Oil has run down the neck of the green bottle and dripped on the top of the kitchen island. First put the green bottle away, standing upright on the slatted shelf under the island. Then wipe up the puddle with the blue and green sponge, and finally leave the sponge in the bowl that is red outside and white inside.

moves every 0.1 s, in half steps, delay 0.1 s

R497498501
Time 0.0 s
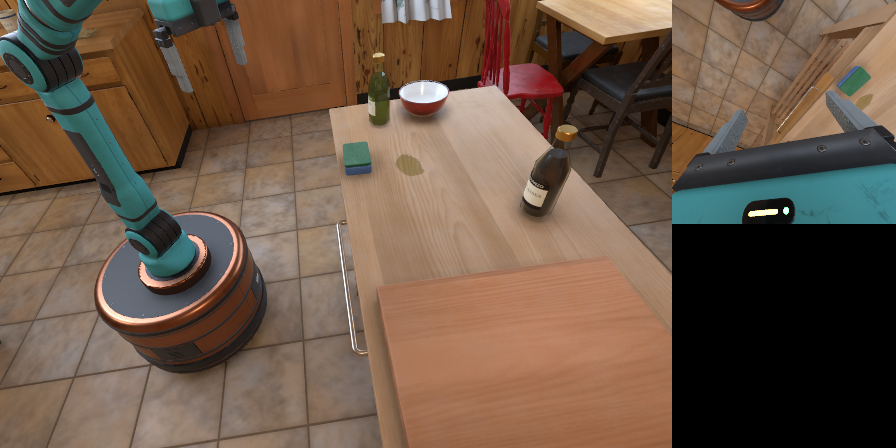C545 R441559410500600500562500579110

R504504508499498496500
R512512519497494490500
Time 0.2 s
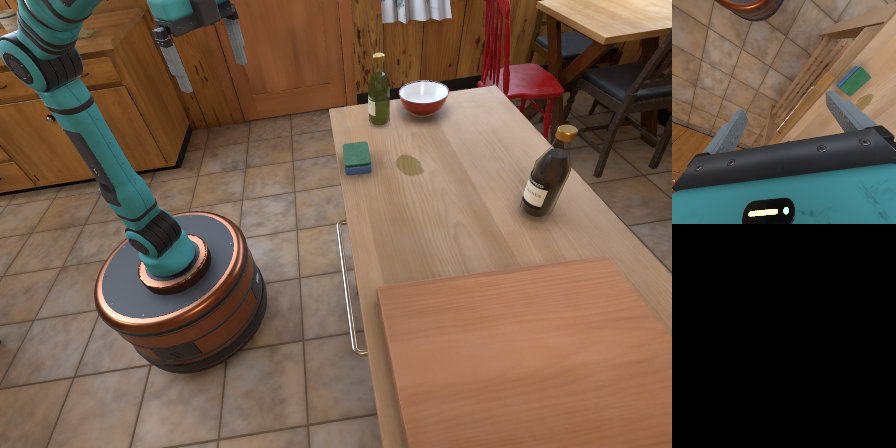C545 R441559410500600500562500579110

R525522536493486483500
R537532553490480475500
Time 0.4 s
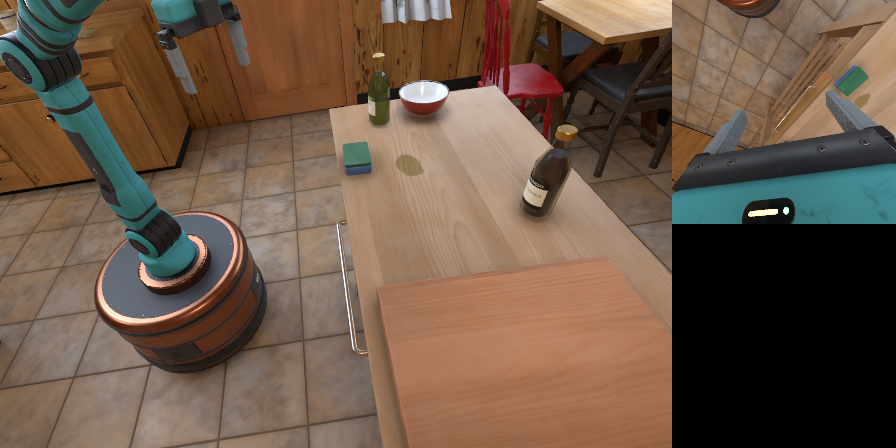C545 R443561411503600499560499580110

R545538565488476468500
R551544571487474466500
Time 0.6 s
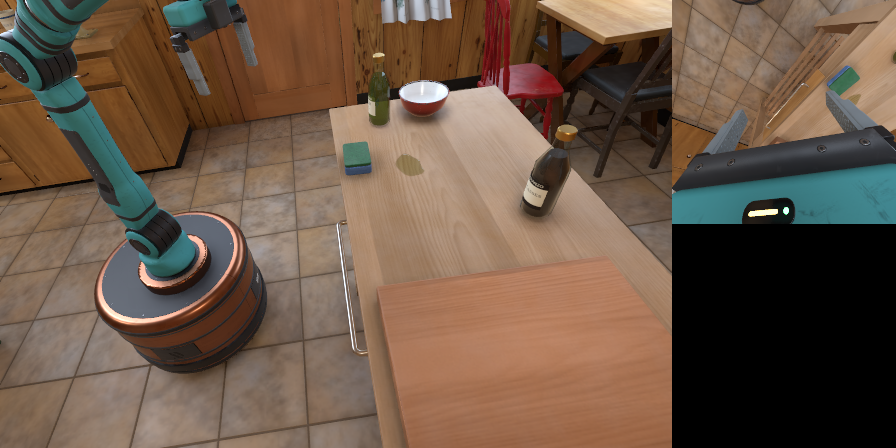C545 R447564416510599496555498584110

R553544574487474464500
R555546574487474464500
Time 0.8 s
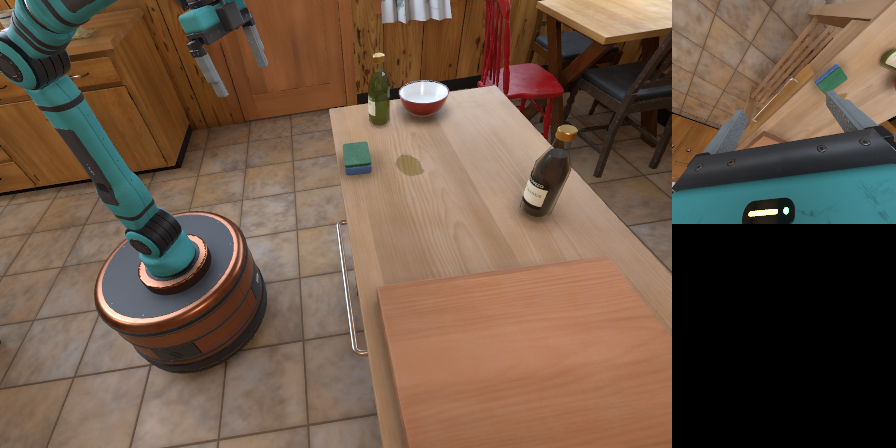C545 R453569424523597492546496589110

R554544576488474462500
R553544578489474460500
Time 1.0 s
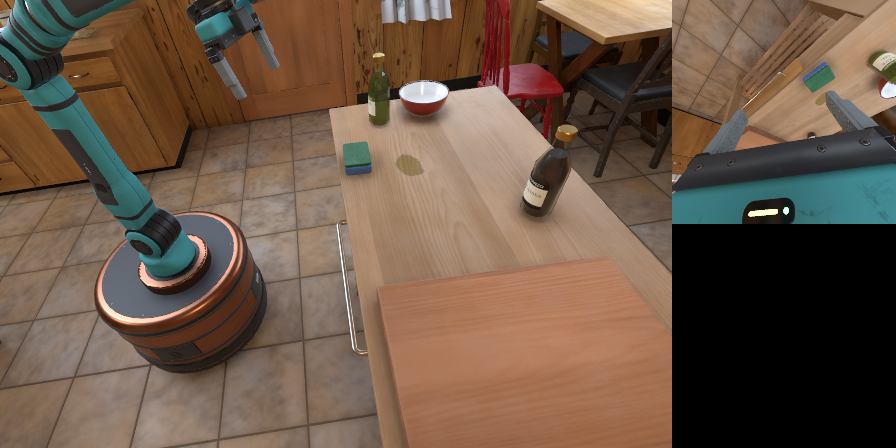C545 R456572428531595491540495591110

R555544579489474460500
R555544579490476461500
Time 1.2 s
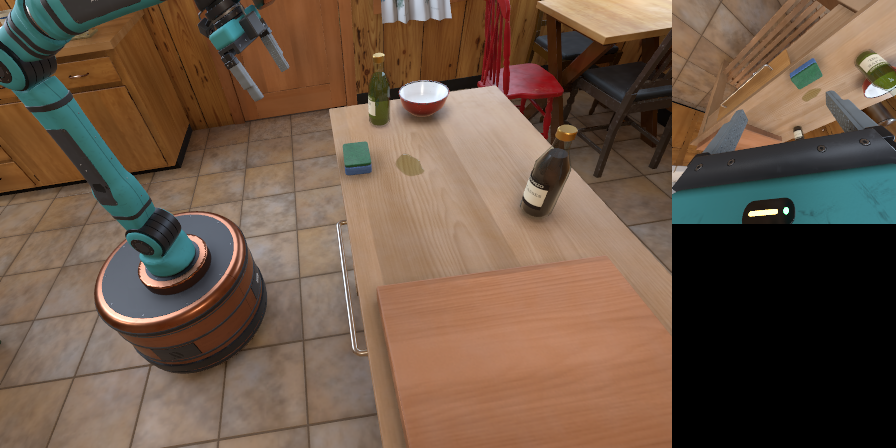C545 R461576435543590491532495595110

R556544581490476461500
R556544581490476461500
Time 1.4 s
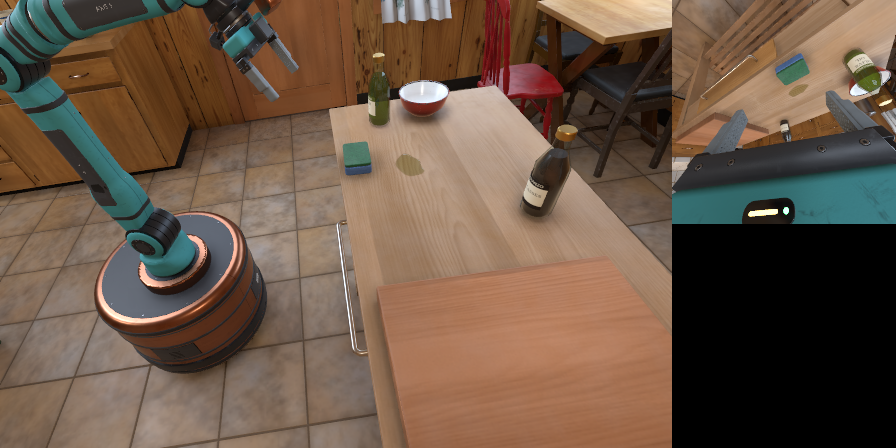C545 R468581444555583491523495597110

R557546586491476459500
R559548586493476459500
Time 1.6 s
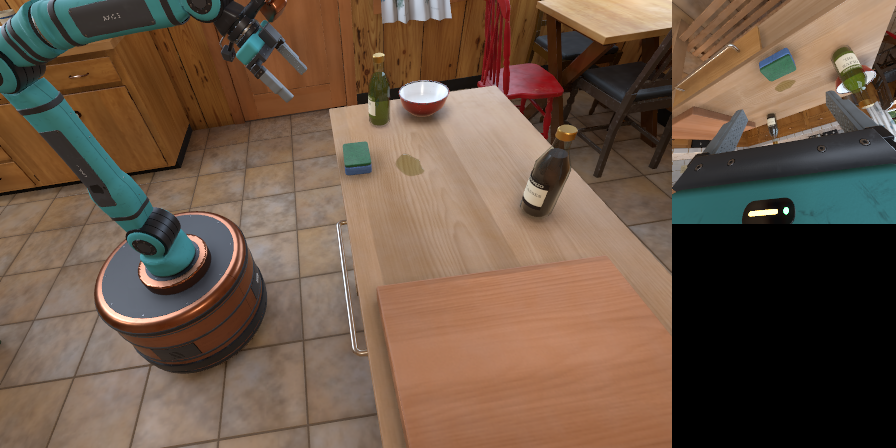C545 R473585451565576493515496599110

R561550591493476459500
R564552595493476459500
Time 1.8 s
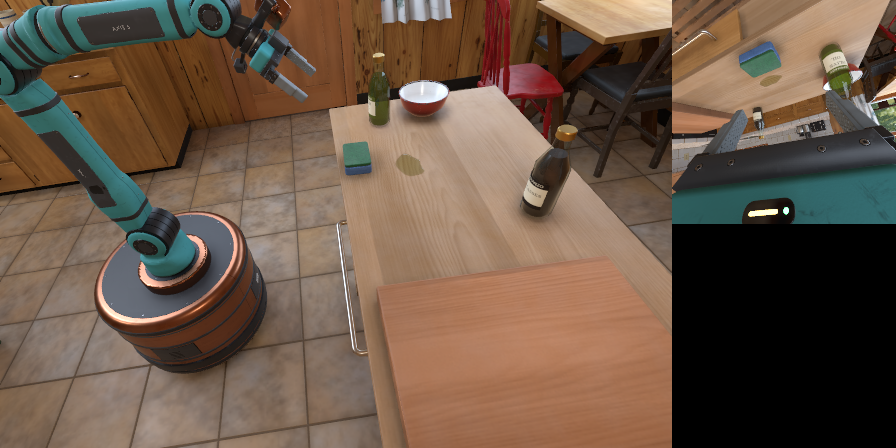C545 R477589457572569496510496599110

R566554597495478460500
R566556597496480463500
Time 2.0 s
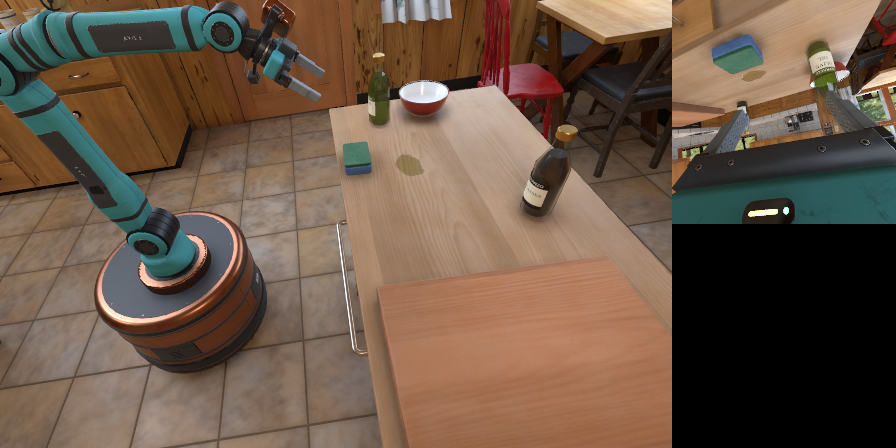C545 R483594465580560499502498600110

R561550587498482470500
R556546577500484477500
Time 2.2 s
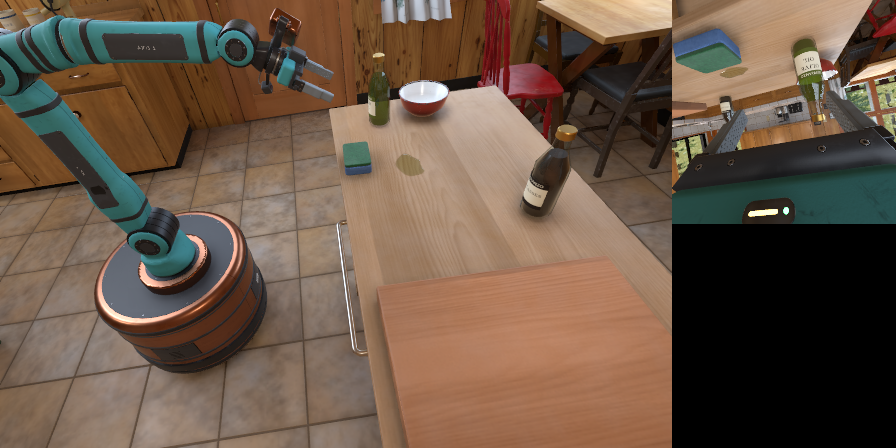C545 R489599473586551503497499600110

R545536560500488483500
R531526545500492487500
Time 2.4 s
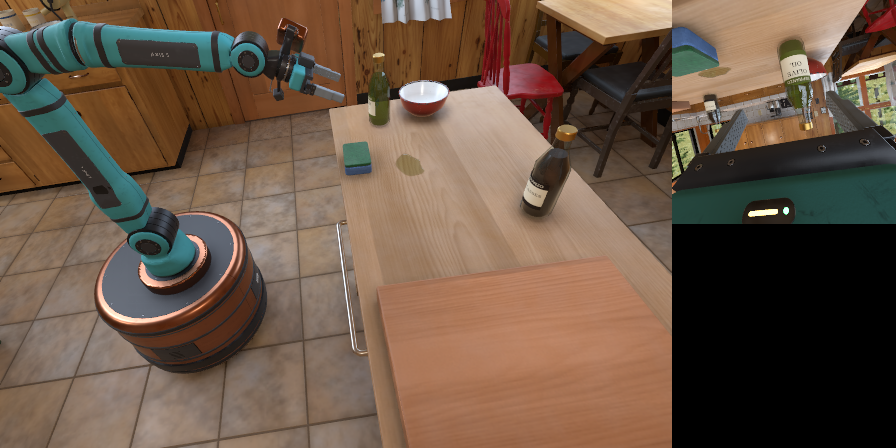C545 R494603479589546507492500600110

R517516529
hold
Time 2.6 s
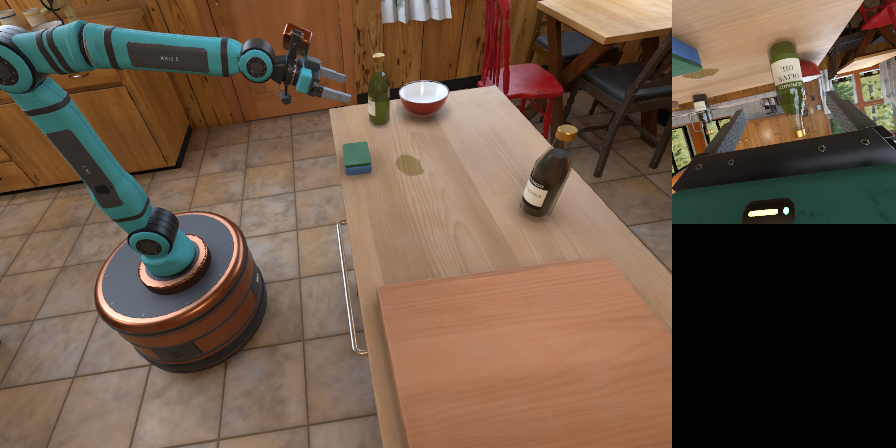C545 R497606483590543509490500599110

hold
hold
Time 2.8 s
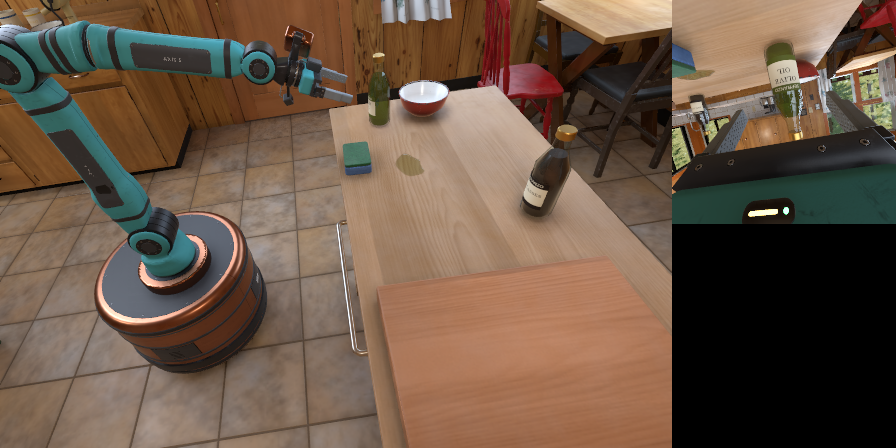C545 R497606484590542509490500599110

hold
hold
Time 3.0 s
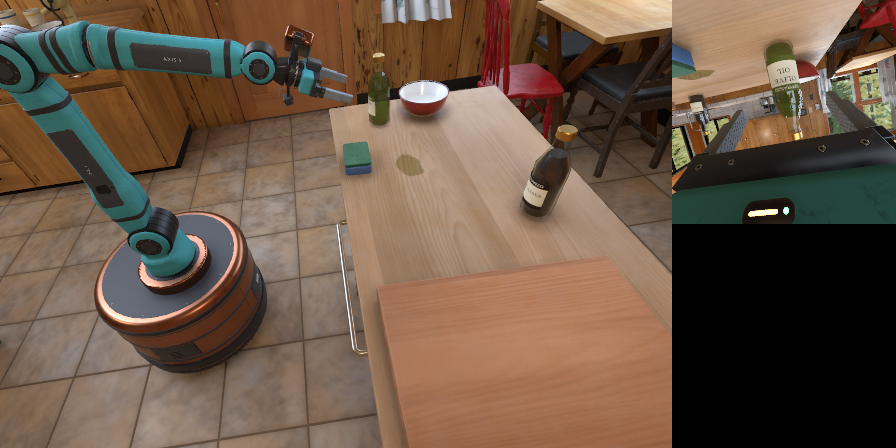C545 R497606484590542509490500599110

hold
R496494501
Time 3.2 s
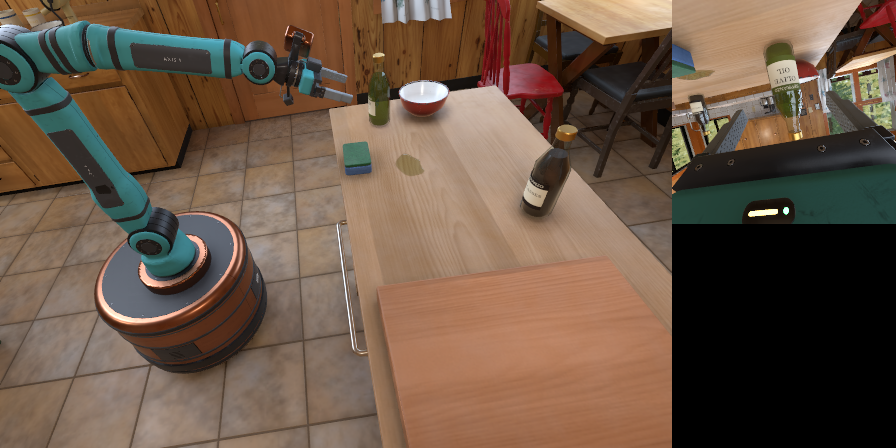C545 R497606484590542509490500599110

hold
hold
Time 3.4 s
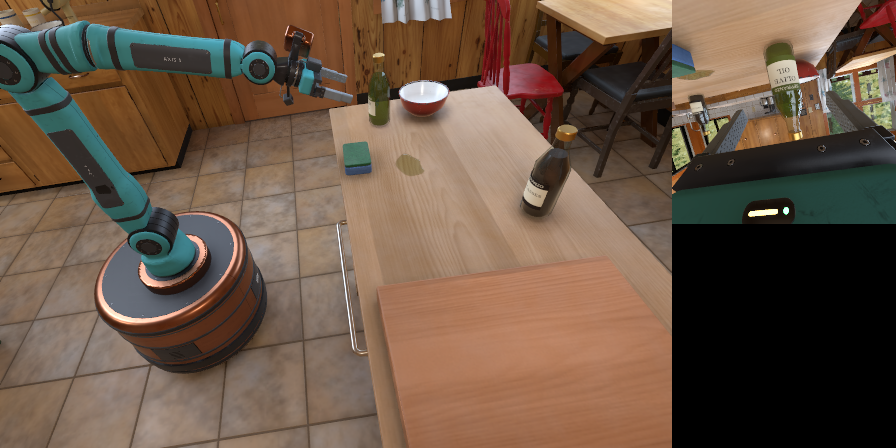C545 R497606484590542509490500599110

hold
R500498500
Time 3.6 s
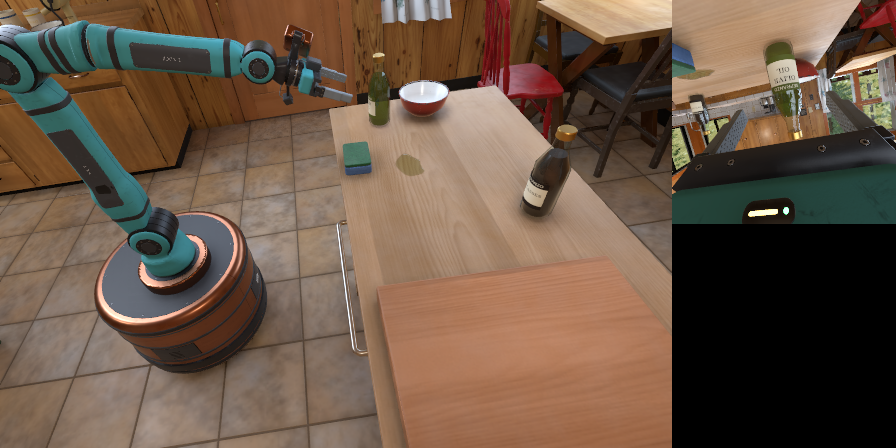C545 R497606484590542509490500599110

R518506502
R539516505500498500500
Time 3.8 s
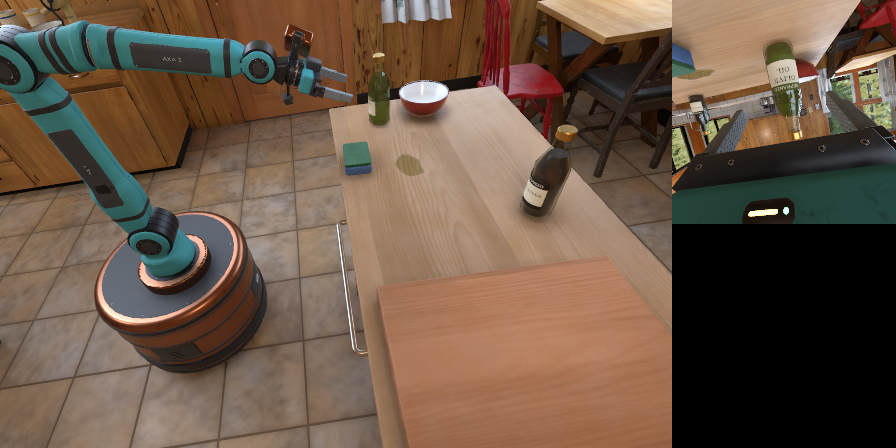C545 R497606484590542509490500599110

R566532510
R580538513
